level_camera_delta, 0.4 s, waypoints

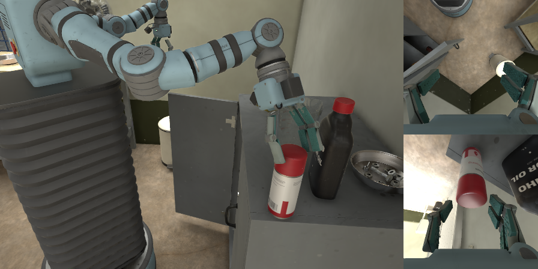R 186 298 448, 27 83 -50, 88 0 48, 76. L -189 340 1348, 0 100 0, -63 0 78, 120. Camera 1368, 0 51 86, 100 0 0

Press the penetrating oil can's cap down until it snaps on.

R499522505494500496500 L500500500
